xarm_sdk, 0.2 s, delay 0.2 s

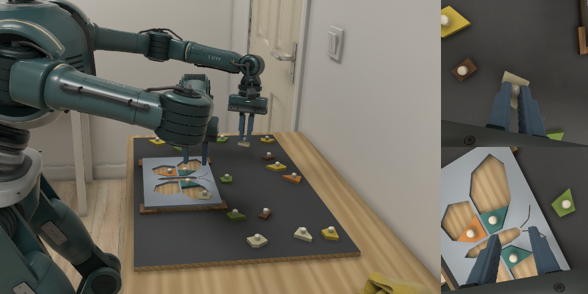R 398 16 82, 5 25 -97, 97 -23 -1, 36. L 563 198 71, -8 -19 -98, -93 37 1, 11. Base. Camera 281 -1110 571, 15 92 -37, 99 -14 4
right.set_servo_cartesian([398.4, 16.3, 81.8, -179.3, -15.0, 76.3])
right.set_gripper_position(275)
left.set_servo_cartesian([563.1, 197.8, 70.5, 179.6, -11.8, -111.7])
left.set_gripper_position(81)
base.move(0.0, 0.0, 0.0)

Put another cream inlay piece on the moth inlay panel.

right.set_servo_cartesian([512.4, -32.0, 83.6, -179.2, -18.6, 43.7])
left.set_servo_cartesian([506.7, 173.7, 70.6, 179.9, -11.6, -72.8])
left.set_gripper_position(4)
base.move(0.2, -0.1, 0.0)
